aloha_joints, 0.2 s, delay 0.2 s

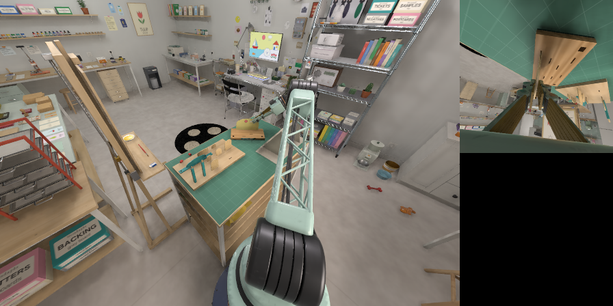R joints 63 74 42 -132 -86 -121, 704 -782 117, 56 54 -63, -70 72 0, 8. Torso joints 164. Camera 40 152 770, 53 -52 -67, -70 -72 0
[1.103, 1.290, 0.736, -2.307, -1.498, -2.111, 0.05, 0.164]

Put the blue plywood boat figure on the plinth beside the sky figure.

[1.120, 1.263, 0.710, -2.321, -1.551, -2.043, 0.05, 0.164]
